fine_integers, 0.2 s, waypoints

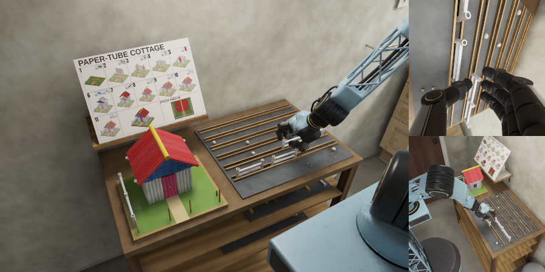R 601 -223 116, 57 -3 -82, 82 8 57, 18, tips 0 -22 176, 30 19 178, 0 19 178, -30 19 179. Base. Camera -77 489 870, 70 -35 -62, -47 -88 -3
60105,-22310,11572,17889,19202,5250,1761,0,-2170,17575,3034,1922,17791,0,1921,17774,-3034,1943,17863,0,0,0

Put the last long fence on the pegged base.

60897,-26662,10690,18359,18230,5989,1783,0,-2200,17527,3034,1913,17784,0,1928,17769,-3034,1950,17858,2,0,-4
